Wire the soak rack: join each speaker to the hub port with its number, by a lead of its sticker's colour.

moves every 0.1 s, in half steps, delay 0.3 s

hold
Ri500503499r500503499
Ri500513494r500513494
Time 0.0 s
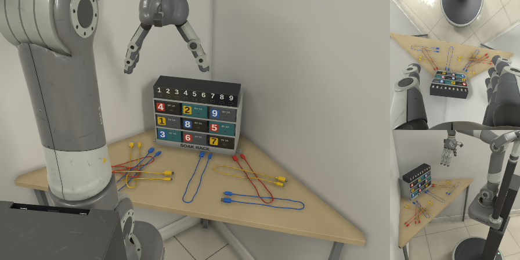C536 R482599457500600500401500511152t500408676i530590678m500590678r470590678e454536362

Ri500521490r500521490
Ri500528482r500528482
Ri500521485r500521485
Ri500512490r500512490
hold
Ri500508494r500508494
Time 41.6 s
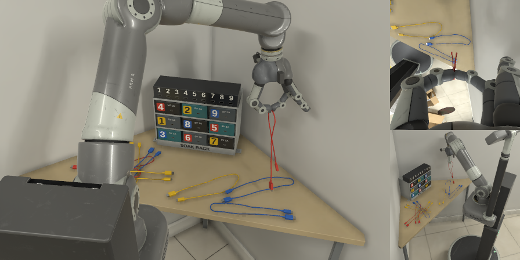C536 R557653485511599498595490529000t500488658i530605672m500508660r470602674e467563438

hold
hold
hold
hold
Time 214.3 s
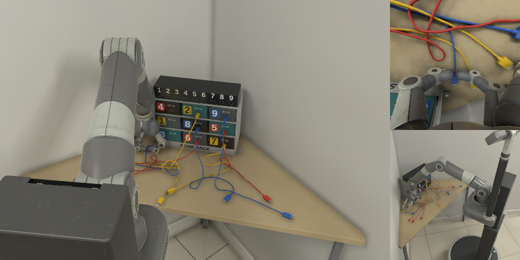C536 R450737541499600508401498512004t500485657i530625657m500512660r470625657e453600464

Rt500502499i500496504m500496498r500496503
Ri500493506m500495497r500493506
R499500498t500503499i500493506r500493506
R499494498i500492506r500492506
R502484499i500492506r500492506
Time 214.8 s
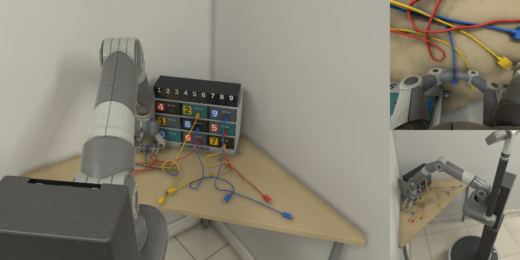C536 R449737541499600508401498512001t500486657i530624657m500510660r470624657e453600464

R502474499i500492506r500492506
R500468500i500492505r500492505
R501466502i500492505r500493504
R500474500i500493504
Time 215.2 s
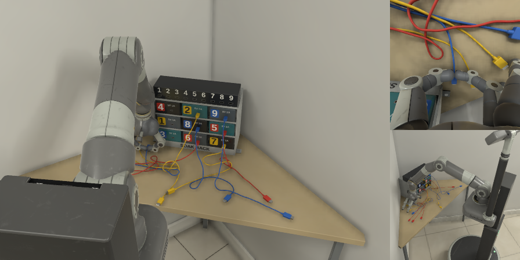C536 R449735540499600508401498513000t500486657i530615665m500509659r470613666e453598463

R500486500i500495503r500496502
hold
hold
hold
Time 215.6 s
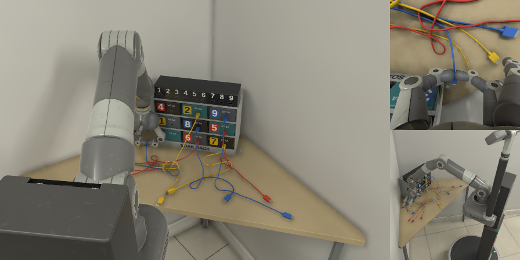C536 R449729540499600508401498512000t500486657i530606670m500509659r470606671e453594461

R506492490500502500500i500504498r500505498
R516486478502504499500i500508495r500508495
R531480470504508498500i500510494r500510494
R546480464503510496500i500508494r500508494
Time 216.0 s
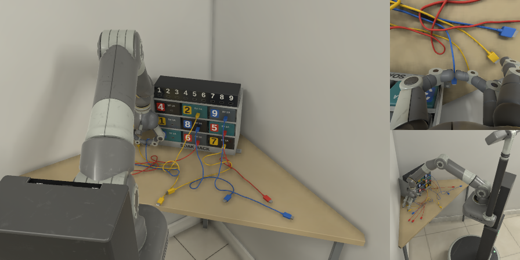C536 R449729540499600508401498513000t500486657i530604671m500509659r470604671e453593461

R565486461503510496500i500506496r500506496
R577496461504508495500r500504497
R571502476504508495500
R554504496i500501499
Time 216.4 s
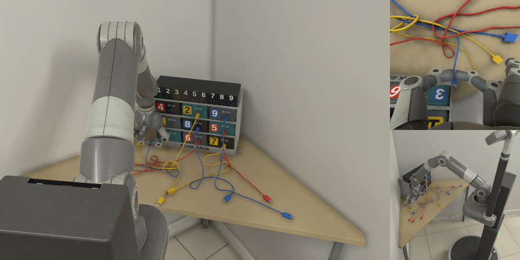C536 R458725533502599510402500518000t500486657i530614665m500509659r470614665e457585457

R533502514502502499500
R516500521
R505500513
hold
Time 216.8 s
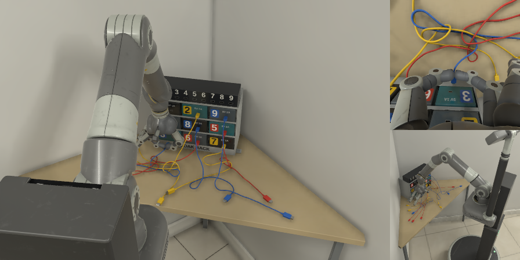C536 R472725530504599513403501523000t500486657i530617663m500509659r470617663e462583456

hold
hold
R500496504503496505500
R501494511503492510500
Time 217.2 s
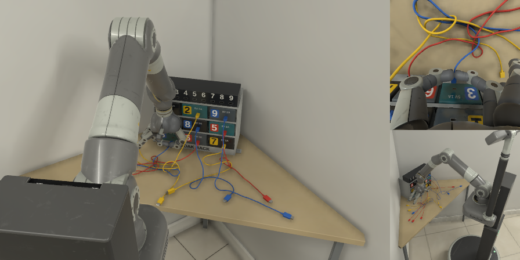C536 R473725532505599513403501523000t500486657i530617663m500509659r470617663e462585456

R504494512502494508500
R501498511e508504502
R498500510m500496498e497506504
R501500511t500503499i500499501m500495498r500499501e499506503
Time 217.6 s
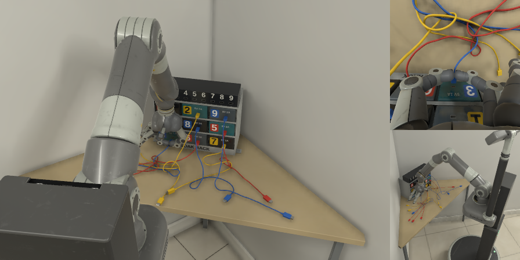C536 R473724534500599515402497520000t500487657i530617663m500508659r470617663e467585456

R504500507i500496503m500494497r500497502e501504502
R503500505503498501500t500504498i500495504r500495504e503502501
R500502504503496501500t500505498i500494504m500493496r500494504
R500500504502494499500i500495503m500492495r500495503
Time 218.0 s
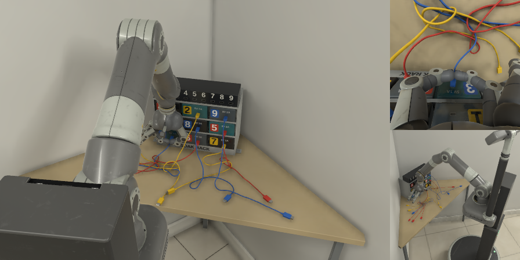C536 R473724536499599515402496520000t500487657i530617663m500507659r470616664e467586456

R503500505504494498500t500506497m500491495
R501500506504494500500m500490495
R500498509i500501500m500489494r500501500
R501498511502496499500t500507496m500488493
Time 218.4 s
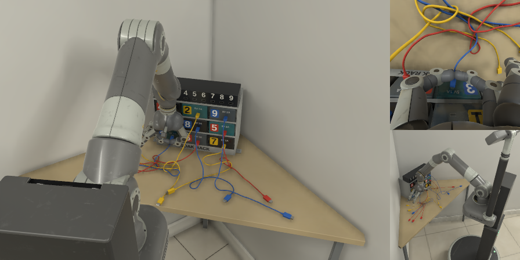C536 R473725536499599517401496516000t500488657i530610668m500507660r470610668e468586456

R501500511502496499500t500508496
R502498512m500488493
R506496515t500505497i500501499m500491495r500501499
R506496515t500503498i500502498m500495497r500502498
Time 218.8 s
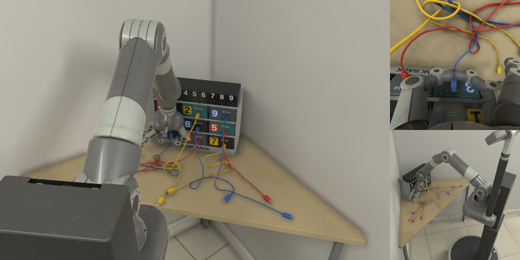C536 R473725538498598518401496513000t500488657i530611668m500507660r470611668e469586456

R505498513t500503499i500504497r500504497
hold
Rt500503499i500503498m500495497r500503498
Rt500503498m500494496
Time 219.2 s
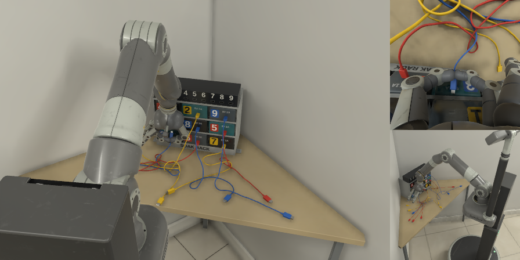C536 R474724540498598519401496513000t500489657i530613666m500506659r470613666e469587457

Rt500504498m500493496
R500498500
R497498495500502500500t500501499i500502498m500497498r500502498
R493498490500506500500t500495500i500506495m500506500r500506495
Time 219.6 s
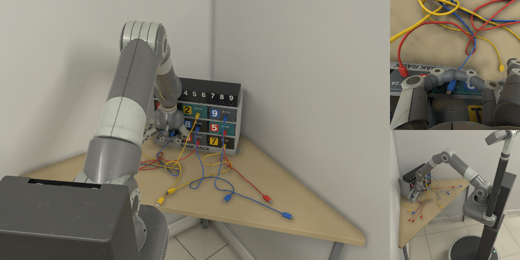C536 R474725540498598519401496513000t500489657i530615665m500506659r470615665e469587457

R483496484502510499500t500491501i500509493m500511501r500509493
R473494483504514500500t500491501i500508494m500511501r500508494
R469492489504516500500
R475492500504516500500t500497500
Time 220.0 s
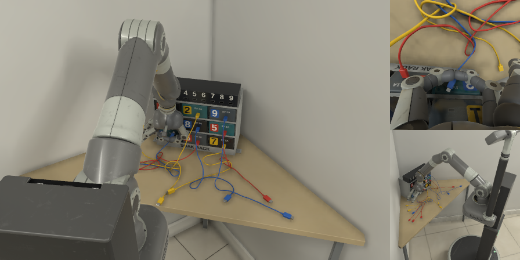C536 R472724538500598520402496517001t500486657i530620660m500510659r470620661e466585456

R482496505502512499500
R490496507
R497498506500502500500
R501500502
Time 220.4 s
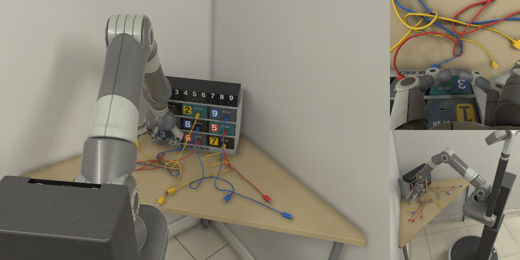C536 R467723538502597523404495527014t500480658i530625657m500518661r470625657e461583455

hold
hold
R497510495498506501500
R494520492496514500500
R493524490496516500500
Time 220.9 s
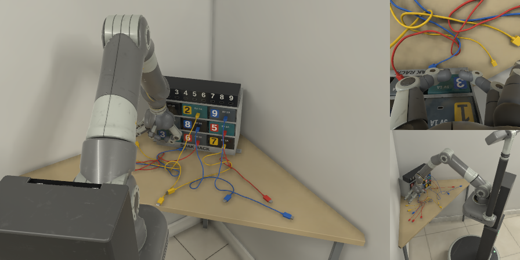C536 R466722538502597523404496529014t500480658i530625657m500518661r470625657e459583455

R491526491496516500500
R492534489496518500500
R492540489496518500500
R494536492496512502500
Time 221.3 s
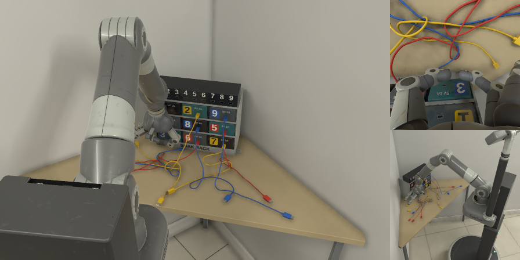C536 R465727537504598520408496538014t500480658i530625657m500518661r470625657e455586457

R498526496
R502516499500502500500
R500510500
hold
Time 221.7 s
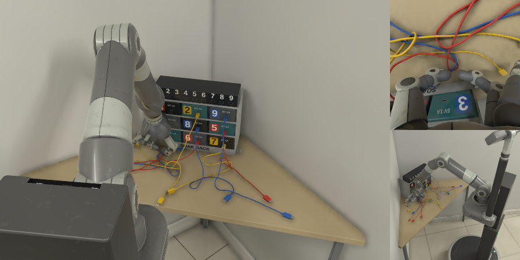C536 R463734535505598517412497548014t500480658i530625657m500518661r470625657e453591460

R500502500
hold
hold
R500498500t500505500m500495499
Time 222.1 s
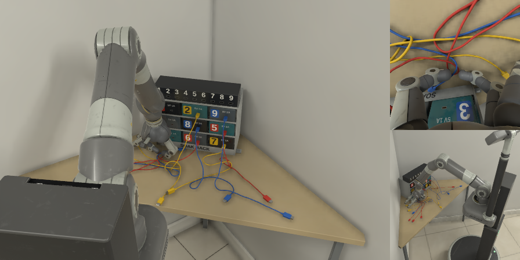C536 R463736535506598517413497548014t500480658i530625657m500518661r470625657e452592461

R500496500t500506500
Rm500494500
Rt500504500m500495500
Rt500503500m500495500
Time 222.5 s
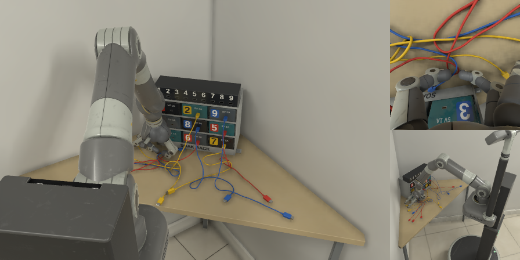C536 R464736535506598517413497548011t500482658i530625657m500516660r470625657e452592460

Rt500503500m500495500
Rt500504500m500495500
Rt500504500m500495500
Rt500505500m500494500
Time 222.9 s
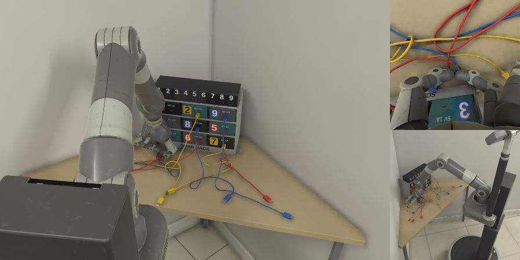C536 R463736535506598517413497548000t500486658i530625657m500510660r470625657e452592460

Rt500505499m500494499
R498496496500498500500t500502498m500496497
R496492493498498501500t500505496i500498502m500492495r500498502
R492486486496496502500t500507495i500493506m500489493r500493506
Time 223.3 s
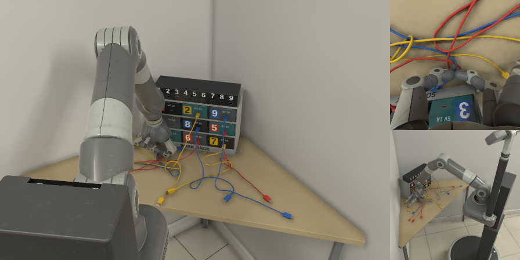C536 R463736535506598517413497548000t500488660i530625657m500508662r470625657e452592460

R488484482497494504500i500491508r500491508
R482484475496490505500i500491507r500491507
R475488470494484506500i500492506r500492506
R471492470494478506500i500492506r500492506
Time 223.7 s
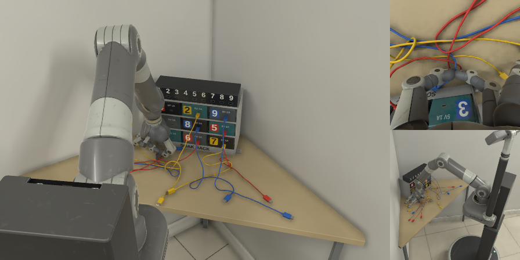C536 R462734533505599516412497547000t500489659i530623659m500508662r470623659e453590460

R468494474494474506500i500492505r500492505
R469500476493472504500i500492505r500492505
R471504479493470504500i500496503r500496502
R474508482493474504500i500494503r500495503
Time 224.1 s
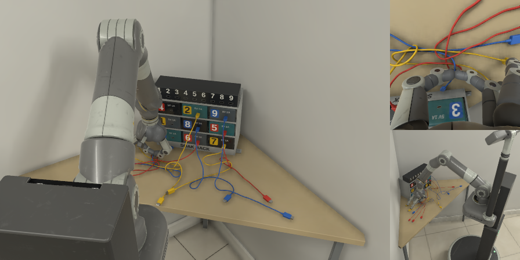C536 R456731526499599512406495534000t500489659i530612668m500508662r470612668e456585457

R482508483493480504500i500496502r500494503
R490508485495486503500i500501499
R494508489496492502500r500496502
R499506494498496501500r500496502
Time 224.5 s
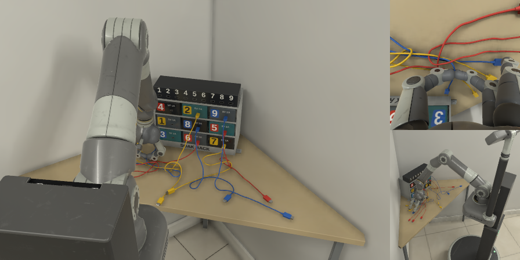C536 R450732522494600506401494514000t500489659i530604673m500508662r470604672e459586457

Rr500496502
hold
hold
Rr500498500
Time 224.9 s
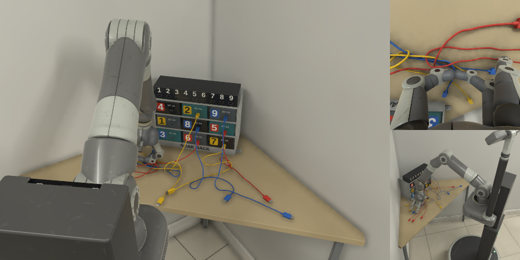C536 R449734520493600504401493508000t500489659i530603674m500508662r470599675e460587457

hold
Rt500506496i500503498m500491494r500502499
Rt500500497i500513491m500499496r500514493
Rt500493498i500520485m500507498r500521488
Rt500491499i500518486m500510499r500525483
Rt500491500m500511500r500516489
Rt500495501m500506501r500511491
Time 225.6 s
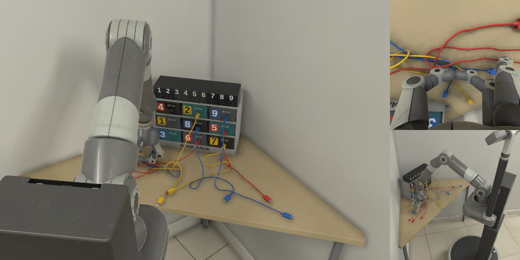C536 R449734520493600504401493508000t500488658i530606671m500508661r470602673e460587457

Rt500498500i500505496m500502500
hold
hold
Ri500505496
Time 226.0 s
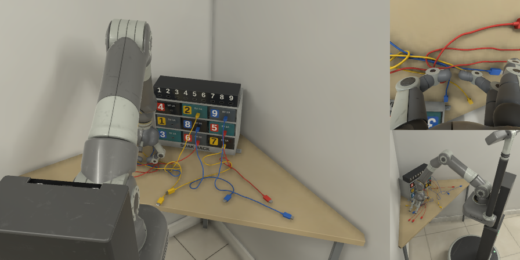C536 R449734520493600504401493508015t500480658i530616664m500518660r470623659e460587457

R500498500i500505496
R500496500i500504496
R500486500
R502476499i500503497
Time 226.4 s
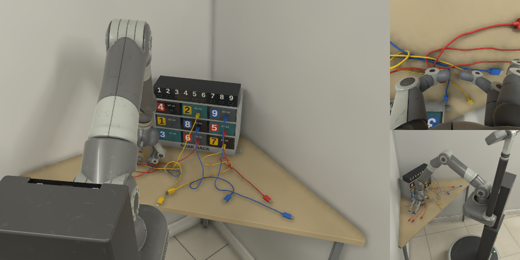C536 R449734520493600504401493508015t500480657i530621660m500518660r470624657e460586457

R502466499i500503497
R500458500e489472483
R499448503e487466480
R501432506501502497500e492458472
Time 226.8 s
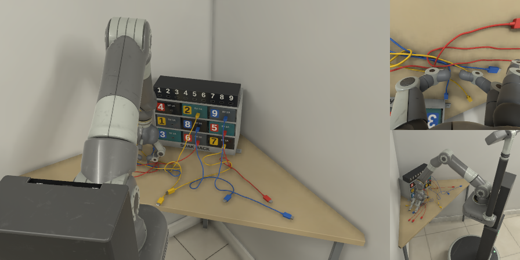C536 R449730520493600504401493508015t500479658i530621660m500518660r470624657e460583455

R508428523500512496500i500503497e488468477
R516436551500526496500e478492493
R521456568499532494500e474514511
R520474567499532494500i500503497
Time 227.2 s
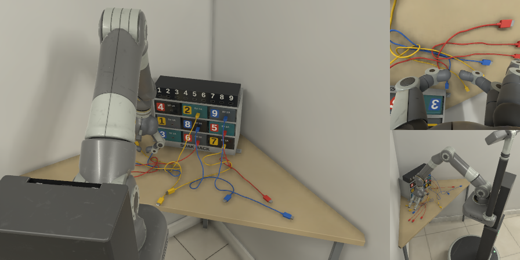C536 R450717521494600505401494510015t500479658i530621661m500518660r470624657e458575450

R516494548499524494500
R509512525500512496500i500503497
R505520509i500503497
R501512502502500499500i500503497
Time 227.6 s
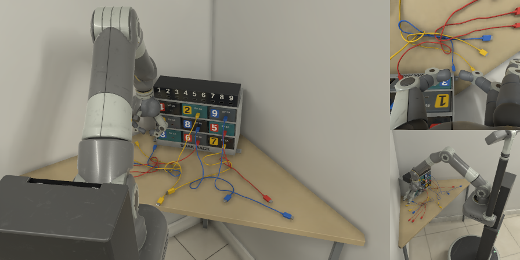C536 R454708534499600505405498532015t500479658i530619662m500518660r470624657e453580454

R500502500i500503497
hold
Ri500505496
R502518504504494500500
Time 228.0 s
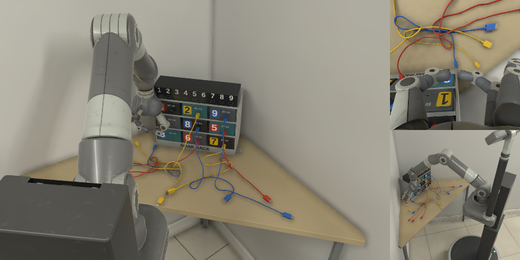C536 R455711536501600505407499536015t500479658i530617664m500518660r470624657e452582455

R502548508512484498500
R504572512512478498500i500505496
R505578513506476499500i500505496
R505572513503478501500
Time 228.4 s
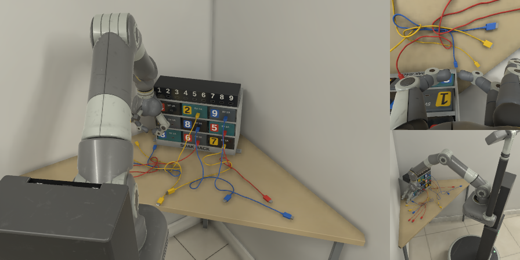C536 R455714537501600508405499532015t500479658i530619662m500518660r470624657e453583456

R505560509503484501500
R503546505503490501500
R502532504501494502500
R500522500500496500500
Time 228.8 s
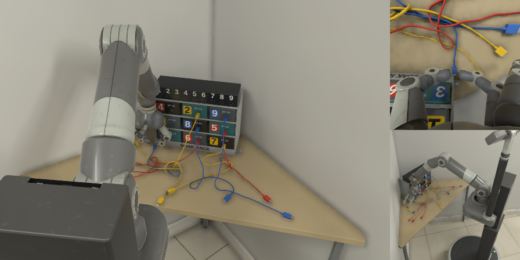C536 R456730540500599512401498516015t500479658i530624658m500518660r470624657e457594461

R500514500
R500508500
hold
R500504500i500496503
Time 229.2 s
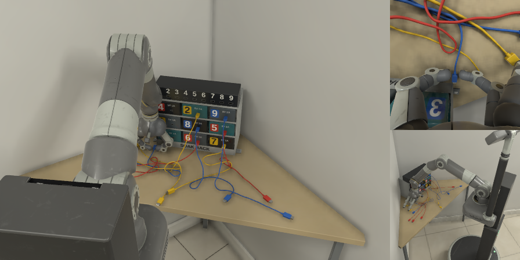C536 R456737541499599512401497511015t500479658i530627655m500518660r470624657e458598463

Ri500496504
Ri500495504
Rt500505500i500497503m500495500
hold
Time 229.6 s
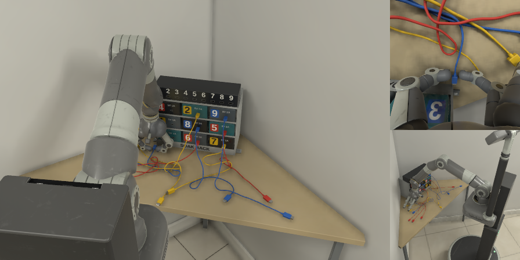C536 R456737541498599512401497511015t500480657i530627654m500518660r470624657e459598463

R498504501501500497500m500495500
Rt500504501m500495500
Rm500495500
Rt500503500m500495500
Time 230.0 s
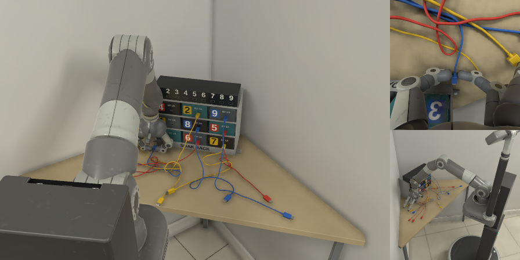C536 R456737541498599512401496511008t500483657i530628654m500514660r470624657e459598463

R499504498t500499500m500499499r500500501
Rt500502498i500493506m500495497r500495504
R501502497500500500500r500493506
R499502494499500503500t500503499m500495498r500490508
